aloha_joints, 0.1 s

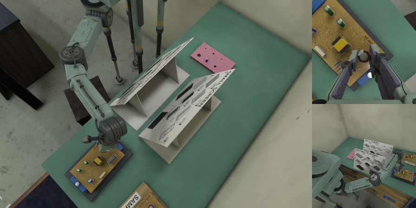R joints -23 105 -90 50 83 -109 -63, 717 442 87, 24 -25 -94, -73 -68 0, 23. Torso joints 595. Base. Camera 724 698 925, -33 -21 -92, -59 81 3
[-0.407, 1.824, -1.572, 0.881, 1.452, -1.901, -1.097, 0.19, 0.595, 0.000, 0.000, 0.000]

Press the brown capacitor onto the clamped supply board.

[-0.405, 1.815, -1.572, 0.890, 1.448, -1.897, -1.086, 0.00, 0.595, 0.000, 0.000, 0.000]
